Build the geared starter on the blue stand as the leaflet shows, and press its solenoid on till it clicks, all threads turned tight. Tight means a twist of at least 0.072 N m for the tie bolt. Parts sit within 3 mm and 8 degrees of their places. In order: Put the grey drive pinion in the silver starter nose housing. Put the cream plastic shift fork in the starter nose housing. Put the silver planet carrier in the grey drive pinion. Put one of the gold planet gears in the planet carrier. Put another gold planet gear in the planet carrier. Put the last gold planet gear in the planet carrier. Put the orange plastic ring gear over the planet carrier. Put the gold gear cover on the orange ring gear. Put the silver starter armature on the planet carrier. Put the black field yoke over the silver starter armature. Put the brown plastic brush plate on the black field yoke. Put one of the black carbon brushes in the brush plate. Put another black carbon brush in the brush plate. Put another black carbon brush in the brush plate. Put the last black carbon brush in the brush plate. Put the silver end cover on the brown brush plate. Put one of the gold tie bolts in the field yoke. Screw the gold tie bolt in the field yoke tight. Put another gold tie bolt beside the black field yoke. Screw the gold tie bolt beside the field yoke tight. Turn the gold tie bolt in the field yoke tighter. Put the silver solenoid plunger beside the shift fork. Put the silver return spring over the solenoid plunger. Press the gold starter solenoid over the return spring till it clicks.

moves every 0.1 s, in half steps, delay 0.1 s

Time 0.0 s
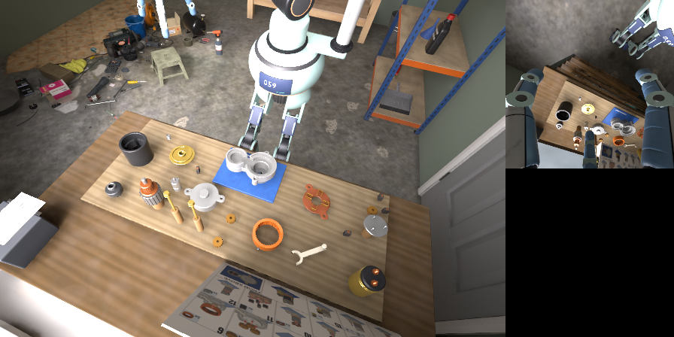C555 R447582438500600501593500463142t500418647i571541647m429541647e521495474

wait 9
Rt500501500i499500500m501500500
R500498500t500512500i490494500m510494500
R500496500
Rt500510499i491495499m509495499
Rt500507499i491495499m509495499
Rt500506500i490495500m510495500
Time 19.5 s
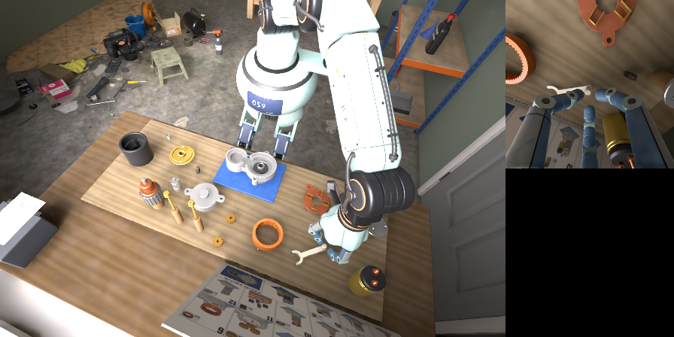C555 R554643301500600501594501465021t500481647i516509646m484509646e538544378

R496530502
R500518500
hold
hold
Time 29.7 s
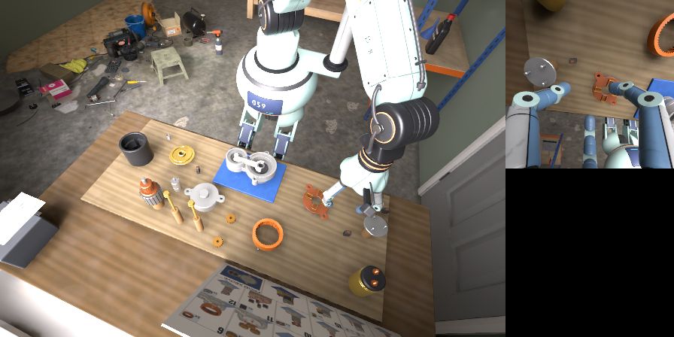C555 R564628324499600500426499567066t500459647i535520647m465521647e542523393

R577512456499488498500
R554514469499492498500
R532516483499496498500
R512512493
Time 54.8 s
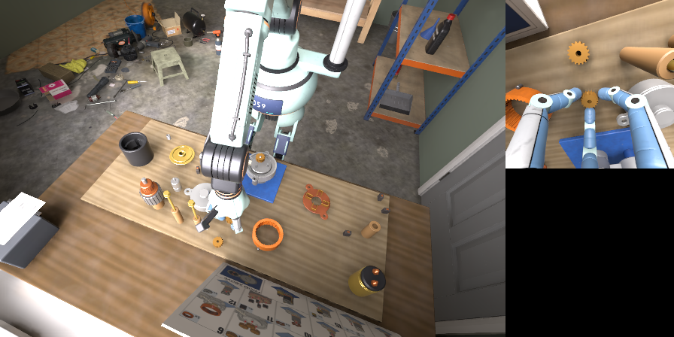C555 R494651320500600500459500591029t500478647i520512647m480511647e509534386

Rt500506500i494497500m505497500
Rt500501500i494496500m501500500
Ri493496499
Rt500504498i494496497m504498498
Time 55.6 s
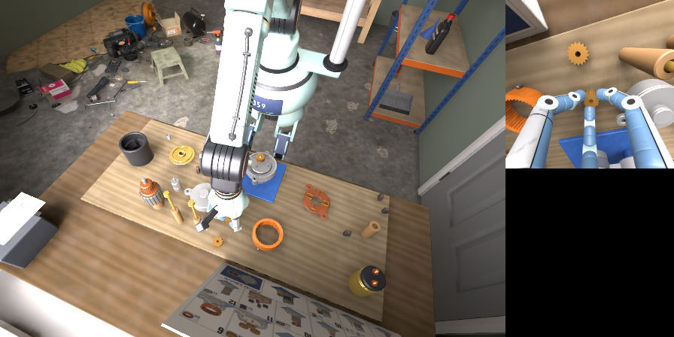C555 R494651320500600500459500591018t500485647i517510647m485508647e509534386

hold
R503486501m510495495
R507470506
R515452520
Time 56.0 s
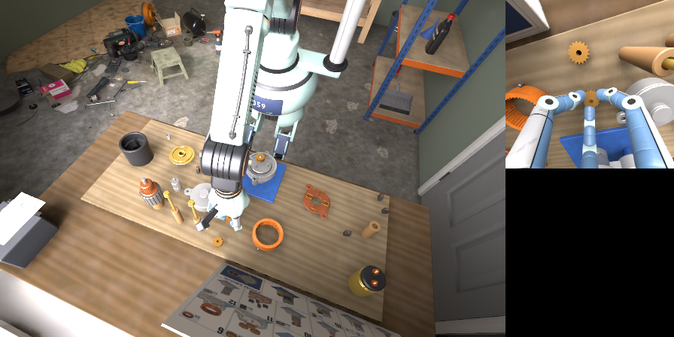C555 R495649320500600500459500591018t500485646i516510647m485508646e509533386

R525442535
R537438548
R545440557
R548444565
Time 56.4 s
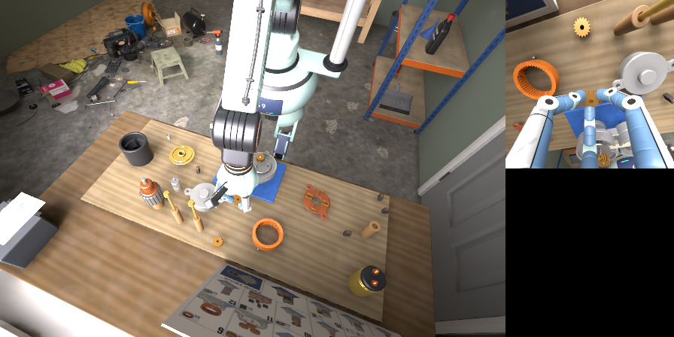C555 R501637329500600499459500591018t500485646i516510647m485508646e512522394

R549448566
R549452566
R549454566
R547460561
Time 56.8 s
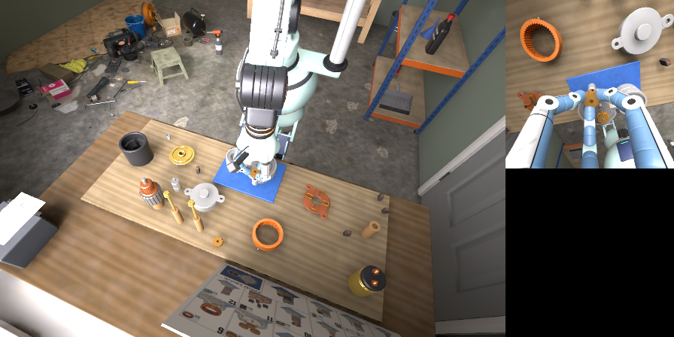C555 R510627341500600499459501591018t500485646i516510647m485508646e517509408

R538472551
R524494533
R510512513
R503512503i489494495m511495495
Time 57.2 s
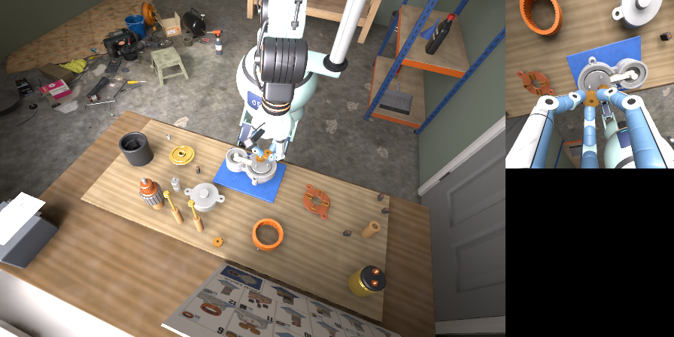C555 R518622353500600499459500591018t500485646i516510647m485508646e521502418

hold
R500500500
hold
hold
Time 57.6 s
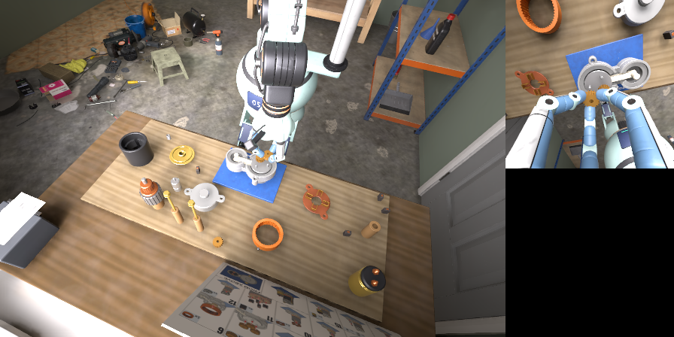C555 R518623353500600500459500591018t500485646i516510647m486509646e521503417

hold
hold
R502514499501500502500
R504530498
R504534498
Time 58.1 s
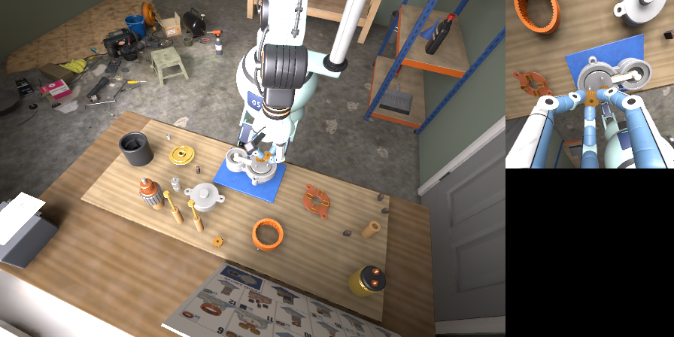C555 R519625352499600500459499591018t500485646i516510647m486509646e521503416

R502528499
R500516500
R500506500
hold
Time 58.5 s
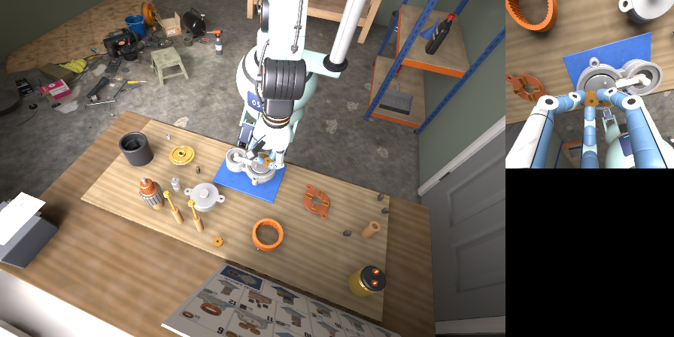C555 R519630352499600501459499591018t500485646i516510647m486509646e521506412

hold
R500500500
R500504500
R500510500
R500512500
R500510500
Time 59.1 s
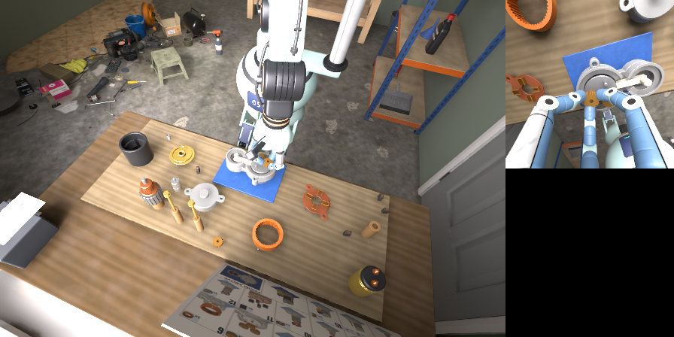C555 R519632352499600500459499591018t500485646i516510647m486509646e521506412

R500510500
R500510500
hold
R500502500
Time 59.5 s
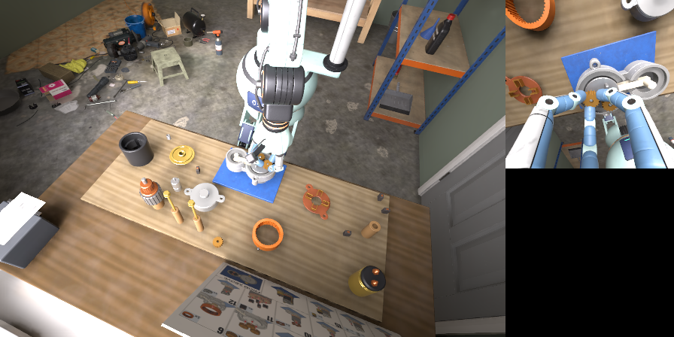C555 R519634352499600500459499591018t500485646i516510647m486509646e521507410

hold
hold
Rt500504499i494496498m505497498
Rt500499500i499500500m501500500
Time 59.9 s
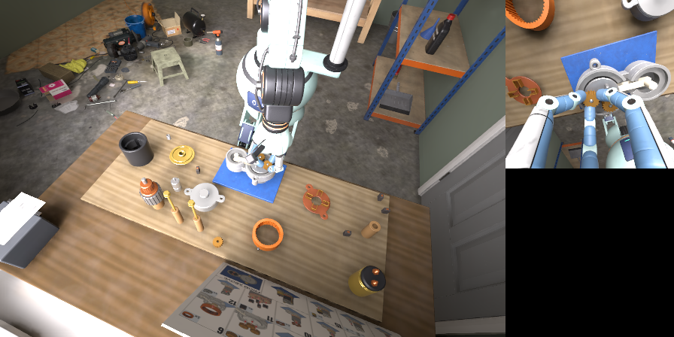C555 R519634352499600500459499591018t500485646i516510647m486509646e521507410

Rt500498500i502501500m498501500
Rt500497500i503502500m497502500
hold
Rt500498500i502501500
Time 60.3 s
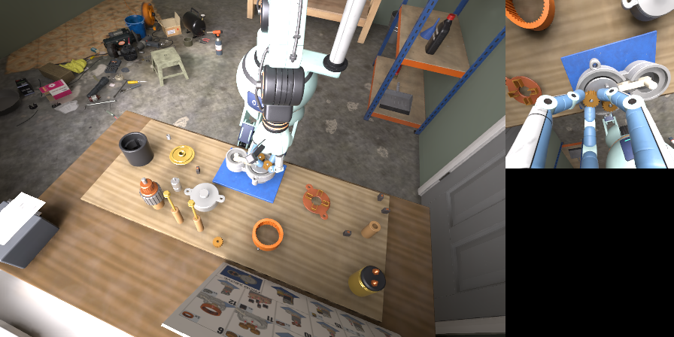C555 R519634352499600500459499591022t500483647i518511647m483510647e521507410

Ri502501500
Ri503501500
R498496501
R498490501
R500488500
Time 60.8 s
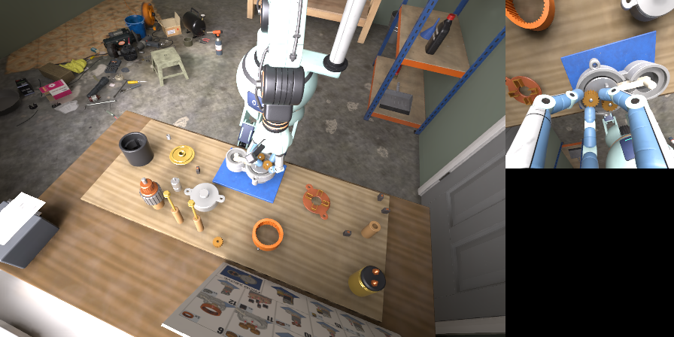C555 R519634352499600500459499591026t500481647i520513647m482511647e520507410

Rt500499500i499498500
Ri498498500
Ri497498500
hold
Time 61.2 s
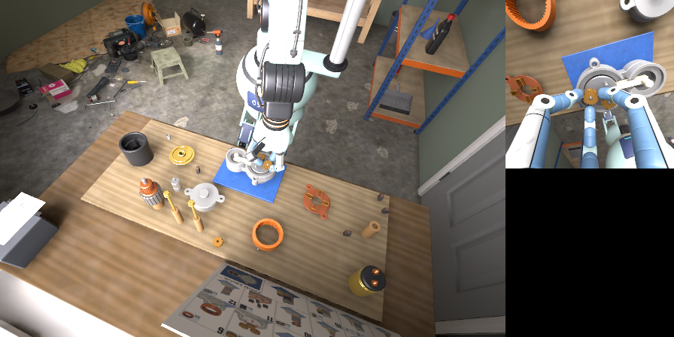C555 R519632352499600500459499591026t500480647i520511647m482511647e521506411

hold
R494488490500498500500t500497500i502501500m498501500
R485476478500496500500
R472472458500494500500
R460474439500492500500
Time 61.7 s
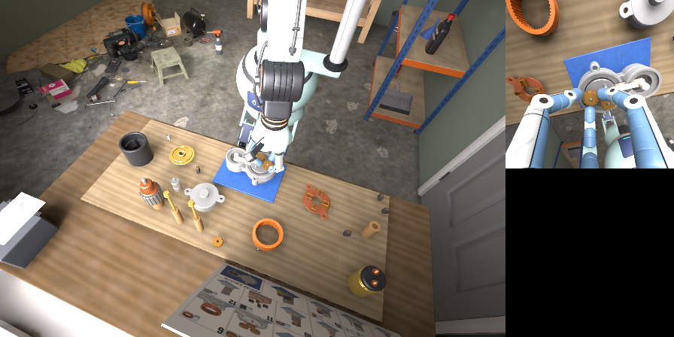C555 R517630350499600500457499591028t500478647i519511647m481511647e520506412

R450478425500488500500
R445482419500486500500
R444484417500488500500
R444484417500488500500
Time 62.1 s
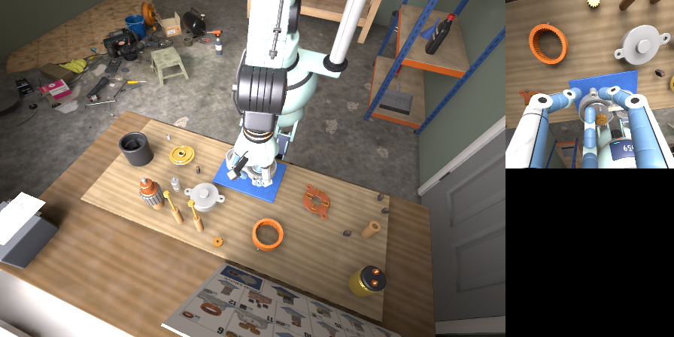C555 R509625337499600501451499587030t500477647i520512647m480512647e516512404

R444482417498486501500
R444486417498486501500
R445498419498488501500
R448516422498488501500
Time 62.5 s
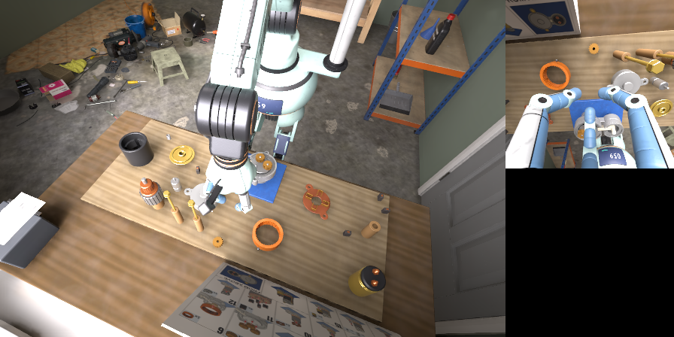C555 R495621317500600501442499581030t500477647i520512647m480512647e511523394

R464550443498492501500
R478580468498496501500
R492586486498498501500
R498576496
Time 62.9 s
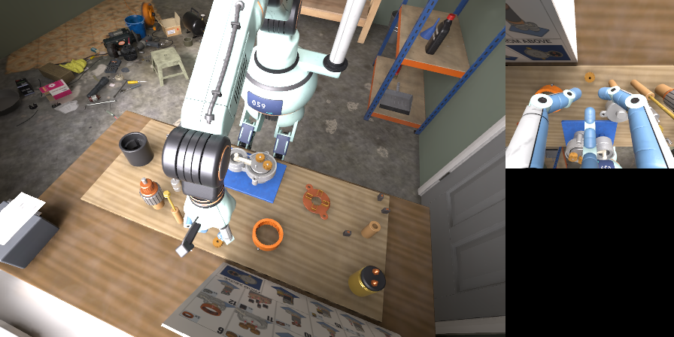C555 R487631304500600501437499578030t500477647i520512647m480512647e507539383

R501556502
R501536502
R500518500
hold
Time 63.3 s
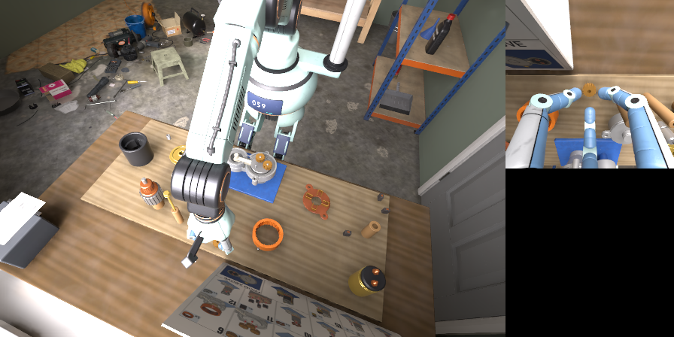C555 R487643304500600501437499577030t500477647i520512647m480512647e506545380

hold
hold
hold
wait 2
R501512502
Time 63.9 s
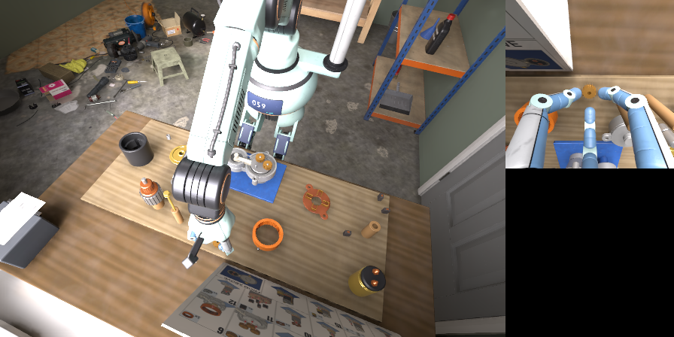C555 R487644304500600500437500577030t500477647i520512647m480512647e506545380

R503522501
R503528501
R501526502
R500522500
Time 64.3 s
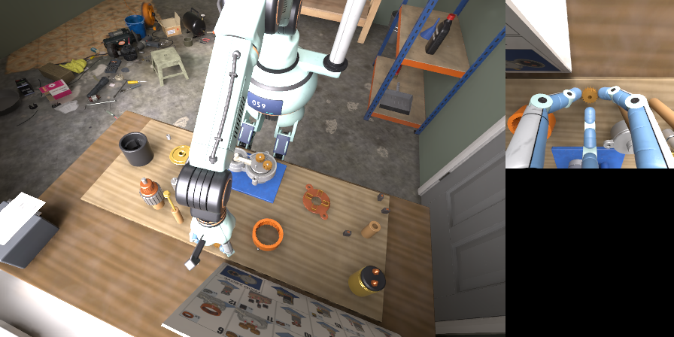C555 R487648304500600500437500577030t500477647i520512647m480512647e506547379

R500516500
R500508500
hold
hold
Rt500506500i495497500m505497500
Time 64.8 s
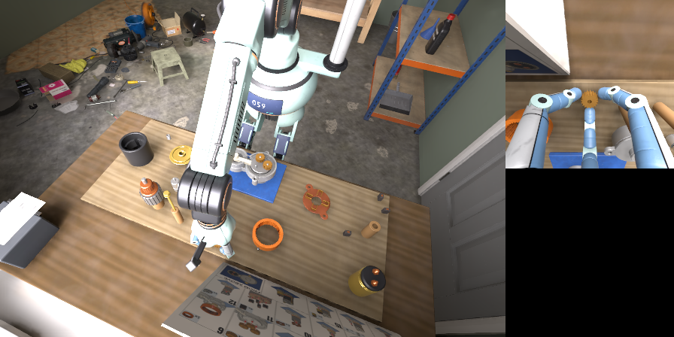C555 R487651304500600500437500577030t500477647i520511647m480512647e506548378

hold
Rt500506500i495497500
Rt500506499i494497499m506497499
Rt500506499i499500499m506496499
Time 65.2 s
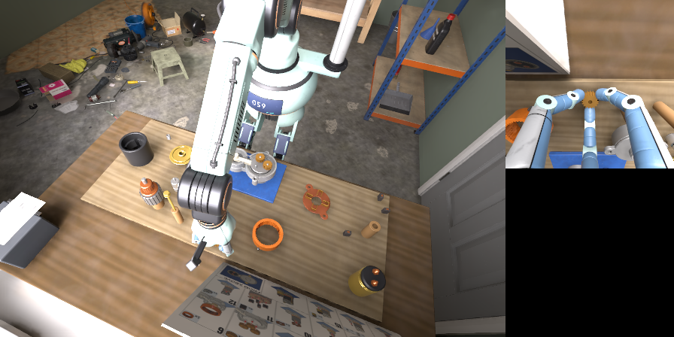C555 R487651304500600500437499577022t500482647i517509647m482511647e506548378

Rt500500499
Rt500502499i495497498m505497498
Rt500505497i490494496m510494495
Rt500508497i488493495m512493494
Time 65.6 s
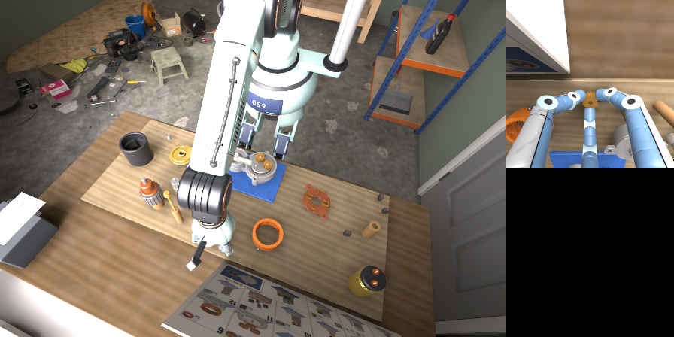C555 R487651304500600501437499577020t500484646i515509647m482510648e506548378

Rm512493494
Ri490495495
hold
hold
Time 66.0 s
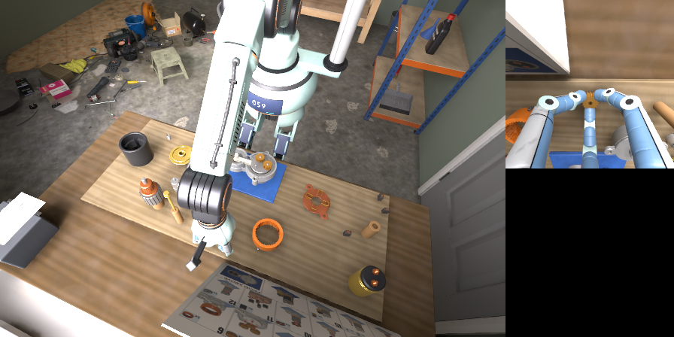C555 R487651304500600501437499577018t500486646i514508646m483510647e505548378

R499484498
R499460498
R503430501
R505412507500498500500
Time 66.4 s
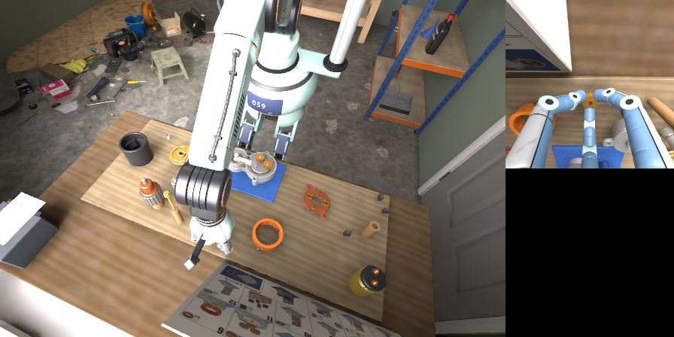C555 R487646304500600500437500577018t500485646i514508646m483510647e506546379

R512402523500492500500
R521406541500486500500
R533424564500480500500
R540446583502474499500
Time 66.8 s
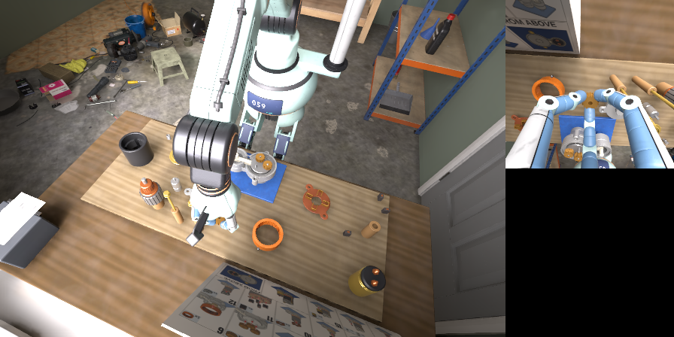C555 R490627309499600500432500574018t500485646i514508646m483510647e508531387

R545470594502470499500
R549486599502468499500
R550494601502468499500i490496495m512494494
R549498599503470501500
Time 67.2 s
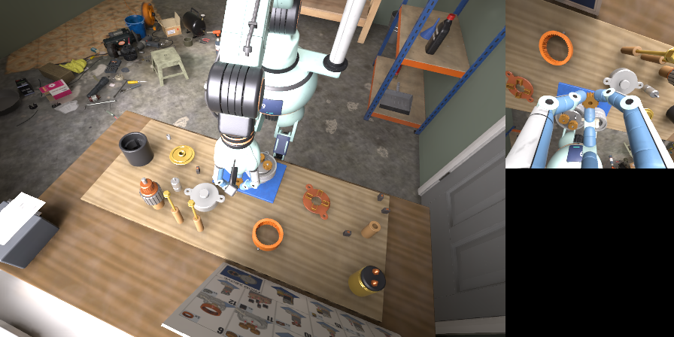C555 R499620328500600499418500557018t500485646i514508646m483510647e514514403

R544504592504472500500
R540508581504474498500
R525516550502482499500
R512522523
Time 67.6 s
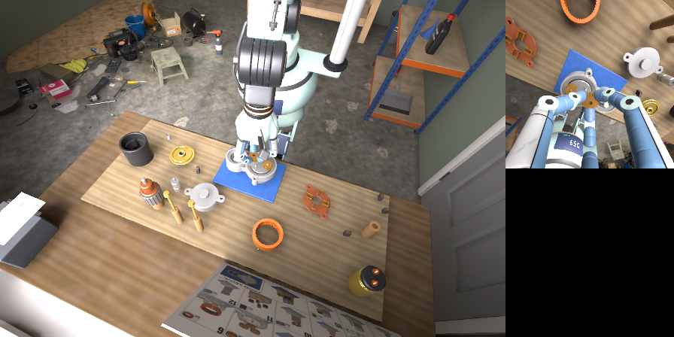C555 R509621350499600500407499537018t500485646i514508646m483510647e518504416

R505516507502498499500
R501506502
hold
hold
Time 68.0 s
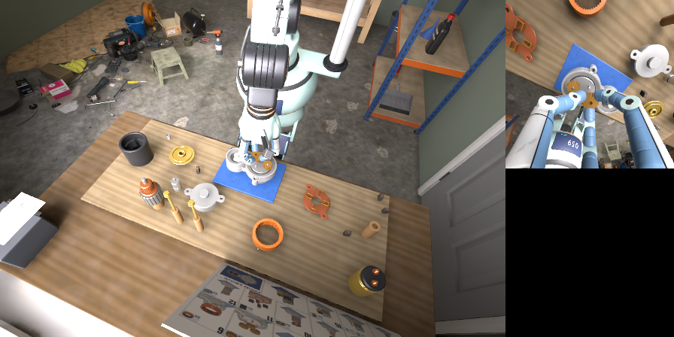C555 R510623351499600501406499535018t500485646i514508646m483510647e518504416

hold
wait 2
R503516497
R504530494503500501500
R502534495
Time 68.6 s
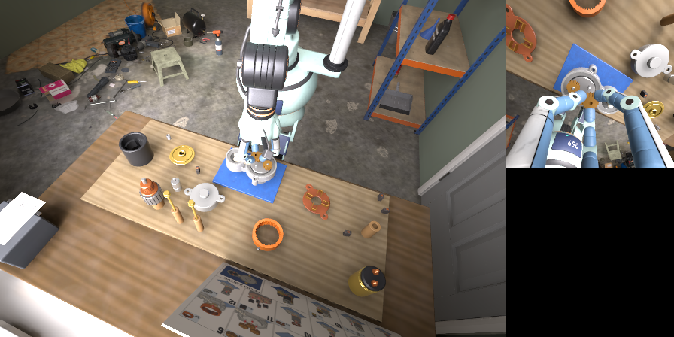C555 R511625351499600501406499535018t500485646i514508646m483510647e518504415

R502530499
R501518502i489497496m512495495
hold
hold
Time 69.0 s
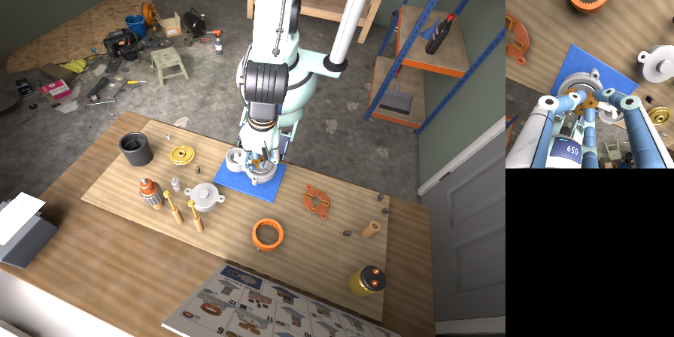C555 R511631351499600502406498535018t500485646i514508647m483510647e518507411

hold
R500500500i490494494m511493494
R500504500
R500508500
